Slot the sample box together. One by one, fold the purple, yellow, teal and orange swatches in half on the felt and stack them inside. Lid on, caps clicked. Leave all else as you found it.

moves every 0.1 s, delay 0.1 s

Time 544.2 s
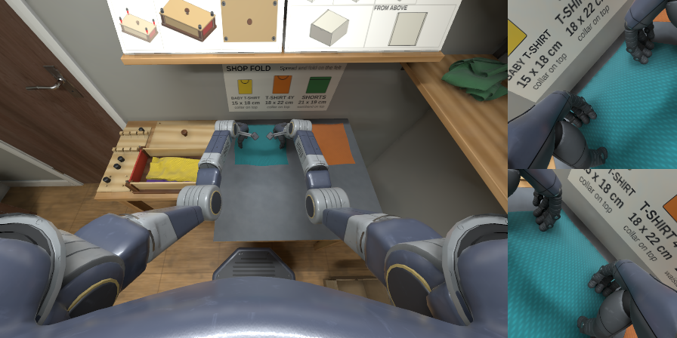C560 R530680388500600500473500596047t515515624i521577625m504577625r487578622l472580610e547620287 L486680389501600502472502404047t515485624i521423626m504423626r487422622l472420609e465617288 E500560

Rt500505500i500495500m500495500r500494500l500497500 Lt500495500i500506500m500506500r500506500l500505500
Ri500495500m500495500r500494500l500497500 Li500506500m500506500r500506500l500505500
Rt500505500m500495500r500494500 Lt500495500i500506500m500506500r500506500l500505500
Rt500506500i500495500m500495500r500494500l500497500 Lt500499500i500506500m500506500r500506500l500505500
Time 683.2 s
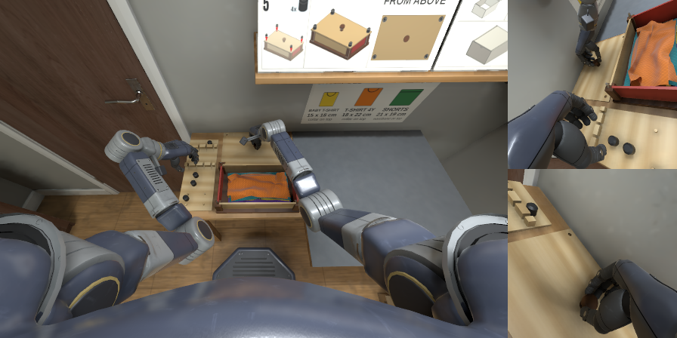C560 R502675380500600500461500592020t516529624i522563625m503566626r487559622l472561609e543621284 L437652338500600500428500430040t515480625i521426625m504426625r487425622l472423609e459629267 E500560

Rt500497500i500504500m500504500r500505500l500505500
Rt500490500i500510500m500508500r500510500l500511500
Rt499492500i499508500m500506500r500510500l500511500
Rr500510500l500510500
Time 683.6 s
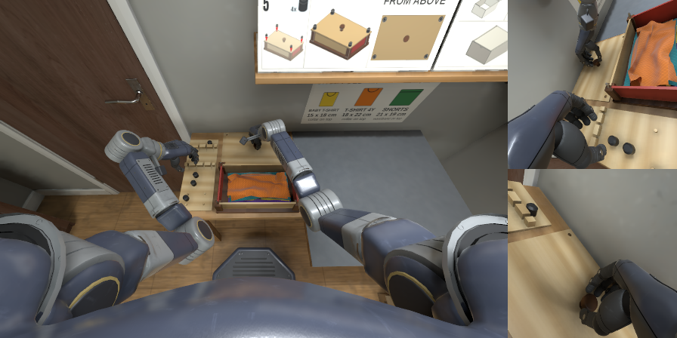C560 R502674380501600500461500592030t516525624i522569625m503571626r487565622l472567609e543621284 L437652338500600500428500430040t515480625i521426625m504426625r487425622l472423609e459629267 E500560

hold
hold
R500500499
R500501499
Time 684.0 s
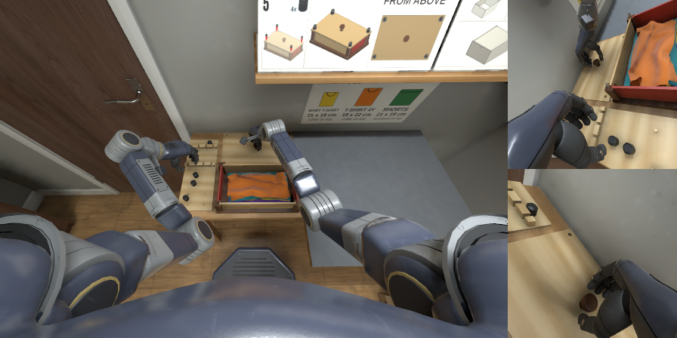C560 R502675380501600500461500592041t515519624i521574625m503575626r487575622l472577609e543621284 L437652338500600500428500430040t515480625i521426625m504426625r487425622l472423609e459629267 E500560

R500502499
R500502499
R500502498
hold
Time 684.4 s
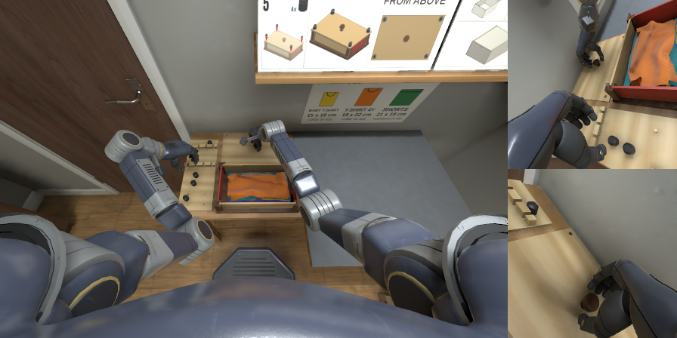C560 R502676380501600500461500592041t515519624i521574625m503575626r487575622l472577609e543621284 L437652338500600500428500430040t515480625i521426625m504426625r487425622l472423609e459629267 E500560

R501500499
hold
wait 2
Rt500505500i500495500m501494499r500495500l501496500
hold
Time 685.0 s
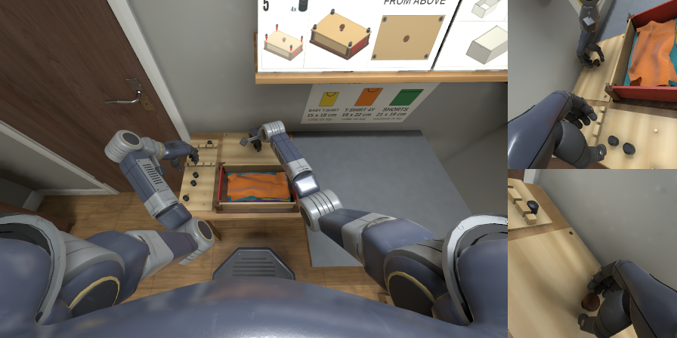C560 R502676380501600500461500592041t515519624i521574625m503575626r487575622l472577609e543621284 L437652338500600500428500430040t515480625i521426625m504426625r487425622l472423609e459629267 E500560

Ri500495500r500495500l500496500
Rt500504500i500495500m500495500r500495500l500496500
Ri500495500r500495500l500496500
Rt500503500i500495500m500496500r500495500l500495500
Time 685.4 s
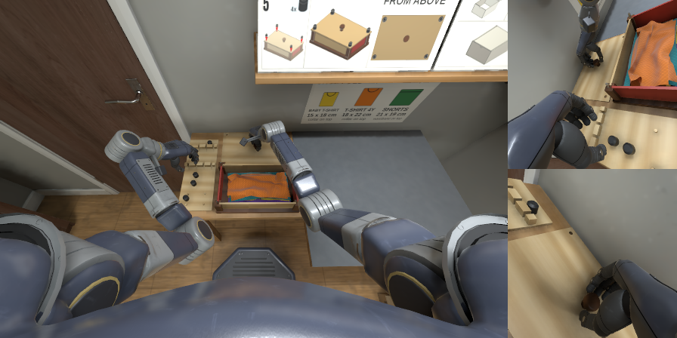C560 R502676380501600500461500592028t515524624i521568625m504568625r487568622l472572609e543621284 L437652338500600500428500430040t515480625i521426625m504426625r487425622l472423609e459629267 E500560

Rt500503500i500495500m500501500r500495500l500495500
Rt500504500i500499500r500495500l500495500
Rt500505499i500496499m500498499r500496500l500494500
Rt501518495i499490496m500494498
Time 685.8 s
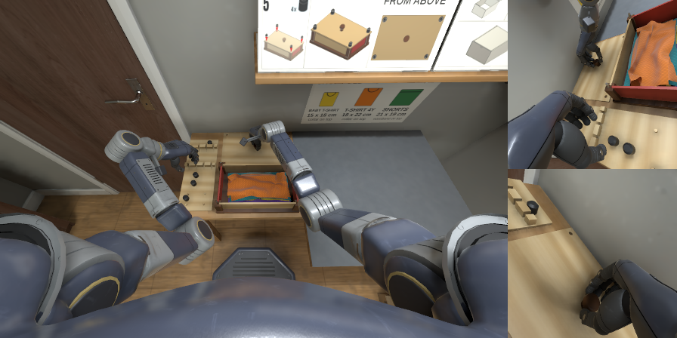C560 R502676380501600500461500592025t515527624i521565626m504568625r487562622l472565609e543621284 L437652338500600500428500430040t515480625i521426625m504426625r487425622l472423609e459629267 E500560

Rt502519494i499488496m500493498
Rt502521493i499487496m500493498
Rt502522492i499487496
Rt502523492i499485496m501492498r500498500l500499500
Ri499485495m501491497
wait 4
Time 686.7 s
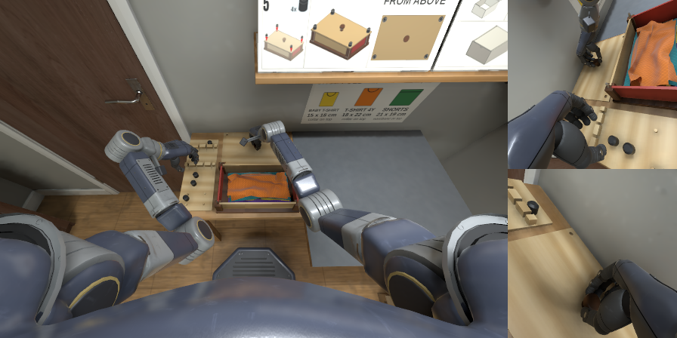C560 R502676380500600500461500592021t515529624i521563625m504566625r487559622l472561609e543621284 L437652338500600500428500430040t515480625i521426625m504426625r487425622l472423609e459629267 E500560

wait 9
R501497499
R501494499
R500490499
R500486499t503526490i499484494m500490497
R500485499t504530488i499482493m500489496
